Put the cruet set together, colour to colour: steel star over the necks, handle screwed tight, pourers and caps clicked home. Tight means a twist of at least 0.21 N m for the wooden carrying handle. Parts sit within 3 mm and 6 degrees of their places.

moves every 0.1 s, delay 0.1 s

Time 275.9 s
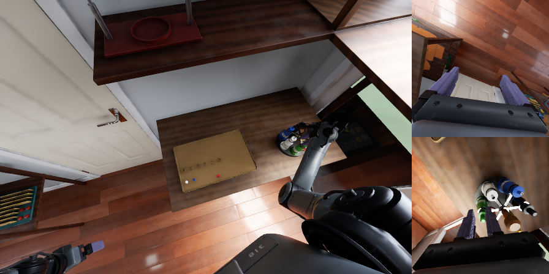C565 R628686326501600500503500600028e579648253 L384674207500600500414500449094e382576140 E469566

R449499489500490501500e476505475
R449503487500489500500e477504473
R449505485500488500500
R450506484500488500500
R450507485500487501500
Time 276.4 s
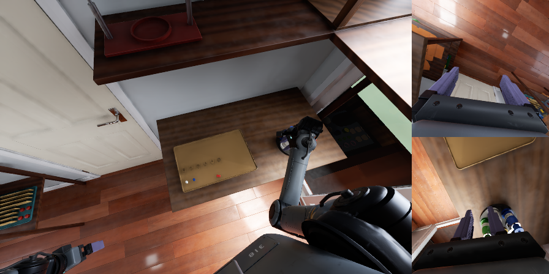C565 R599687319501600501482500598034e568650238 L384674207500600500414500448094e383576140 E469566

R450508485499486501500
R450508485499486500500
R450509484500486500500
R450509485500486501500
R450509485500486501500
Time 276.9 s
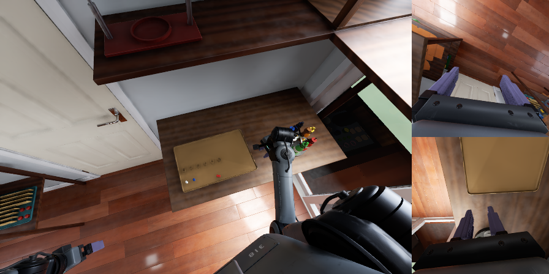C565 R572691311501600500457500590034e565649223 L384674207500600500414500449094e383576140 E469566

R451510486500486501500
R451511485500485501500
R450511486500485500500
R451511486500486500500
R451511486500486501500
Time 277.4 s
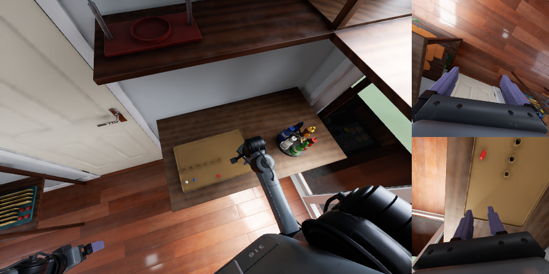C565 R544697303501600500434500575034e571647217 L384674207500600500414500449094e383576140 E469566

R451512486500486501500
R451513486500486500500
R451513486500486500500
R451514486500487501500
R451515485500488501500
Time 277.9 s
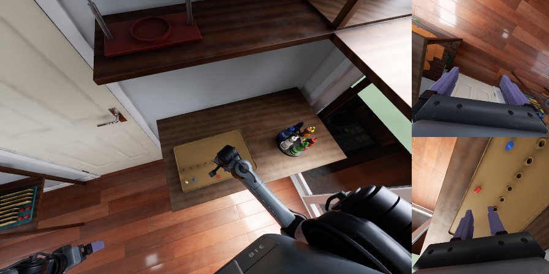C565 R517704295501600500416500555034e576648225 L384674207500600500414500449094e383576140 E469566

R452515485500488500500
R453516485500489500500
R453518485500490501500
R455520486499490501500
R459520487499491501500
